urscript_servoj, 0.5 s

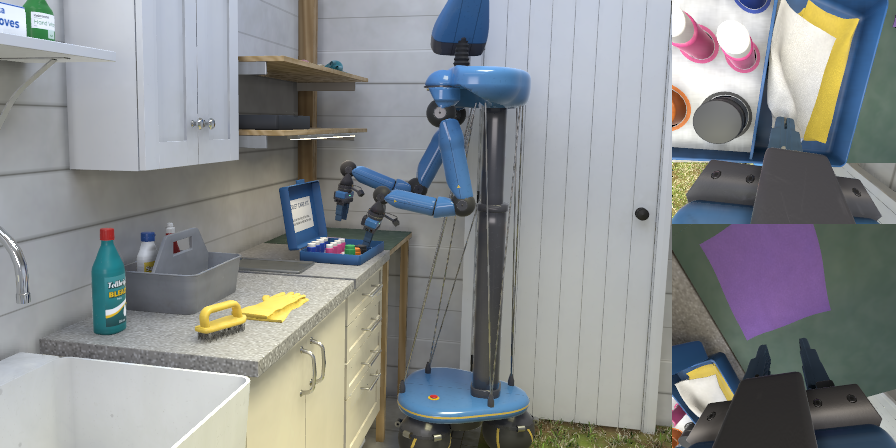R joints -17 19 93 -4 -104 27, 554 -90 112, 15 -3 -99, -21 -98 0, 43. L joints 2 -21 122 10 -83 -3, 375 187 43, 32 -16 -93, -5 -99 16, 2. Torso joints 785. Base. Camera -272 3079 538, 26 -96 -14, -97 -26 1
servoj([-0.2928, 0.3314, 1.6241, -0.0750, -1.8226, 0.4767]) # right
rq_move(138) # right
servoj([0.0373, -0.3654, 2.1291, 0.1791, -1.4436, -0.0573]) # left
rq_move(250) # left
set_torso([0.785])
set_base([0.000, 0.000, 0.0000])

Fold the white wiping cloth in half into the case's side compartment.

servoj([-0.3017, 0.3337, 1.6238, -0.0765, -1.8250, 0.4850]) # right
servoj([0.0439, -0.3638, 2.1214, 0.1815, -1.4414, -0.0648]) # left
rq_move(254) # left
set_base([0.000, 0.000, 0.0001])
